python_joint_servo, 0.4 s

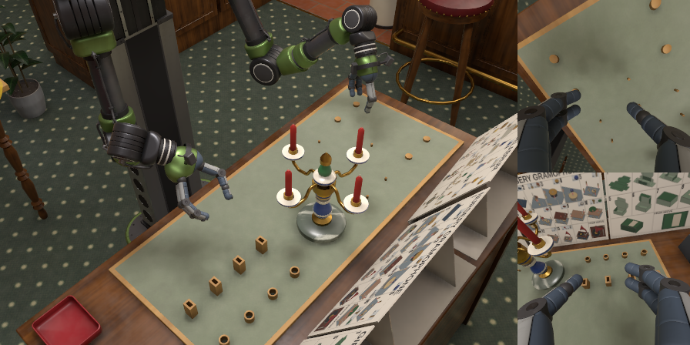R joints 24 3 133 59 -97 77, 550 -271 217, 78 4 -63, 1 -100 -5, 59, tips 0 -39 145, 12 38 147, -12 37 146. L joints 21 15 119 31 -104 145, 523 330 145, 1 0 -100, 87 -50 1, 65, tips 0 41 145, 12 -40 146, -12 -40 147. Torso joints 626. Base. Camera 1182 -725 1112, -50 48 -72, 72 70 -4
right.servo_j([0.411, 0.048, 2.323, 1.030, -1.701, 1.350])
right.gripper.move(0.059)
right.move_thumb(0.000, -0.039, 0.145)
right.move_index(0.012, 0.038, 0.147)
right.move_middle(-0.012, 0.037, 0.146)
left.servo_j([0.366, 0.264, 2.083, 0.544, -1.815, 2.530])
left.gripper.move(0.065)
left.move_thumb(0.000, 0.041, 0.145)
left.move_index(0.012, -0.040, 0.146)
left.move_middle(-0.012, -0.040, 0.147)
torso.move(0.626)
base.move(0.000, 0.000, 0.000)

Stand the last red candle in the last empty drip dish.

right.servo_j([0.619, -0.020, 2.335, 0.976, -1.780, 1.388])
right.gripper.move(0.060)
right.move_middle(-0.012, 0.038, 0.146)
left.servo_j([0.366, 0.264, 2.083, 0.543, -1.814, 2.530])
left.move_thumb(0.000, 0.042, 0.145)
left.move_middle(-0.012, -0.041, 0.147)
